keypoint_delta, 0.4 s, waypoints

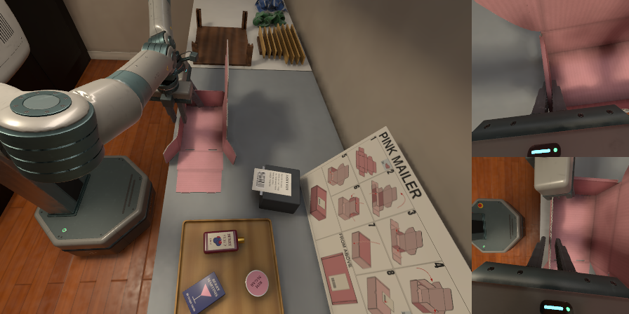R -162 579 570, 3 98 19, 100 -2 -7, 26. L -107 640 727, 42 91 1, 3 0 -100, 9. Base. Camera 660, 5 81 58, 100 -6 0

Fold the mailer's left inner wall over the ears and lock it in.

R506467492519495526504499499 L500503500499501503499501494 B500500500
